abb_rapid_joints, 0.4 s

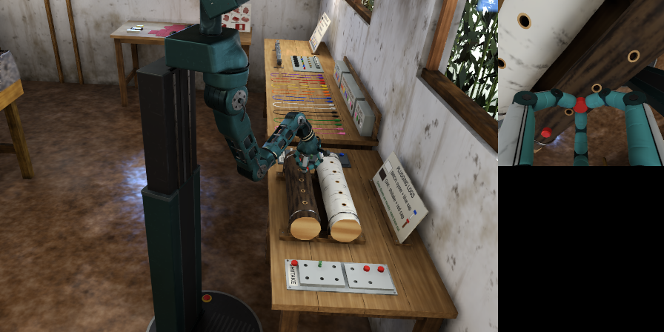R joints -69 19 102 -22 -88 -150, 280 397 163, 0 -1 -100, -84 -54 0, 17, tips 0 -17 135, 14 8 135, -14 8 135. Torso joints 764. Base. Camera 533 -1090 1063, -27 81 -51, 94 35 5
MoveAbsJ [-68.7,19.1,102.5,-22.2,-87.7,-150.4], vmax, fine, tool0;
g_MoveTo 16.9;
Set_thumb [0.0,-17.0,135.1];
Set_index [14.3,8.3,135.3];
Set_middle [-14.5,8.4,135.3];
Set_torso [763.8];
Set_base [0.0,0.0,0.0];

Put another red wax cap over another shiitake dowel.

MoveAbsJ [-73.2,21.9,95.4,-18.3,-81.4,-153.9], vmax, fine, tool0;
g_MoveTo 2.1;
Set_thumb [0.0,-11.5,132.1];
Set_index [5.1,2.7,129.3];
Set_middle [-5.2,2.8,129.3];
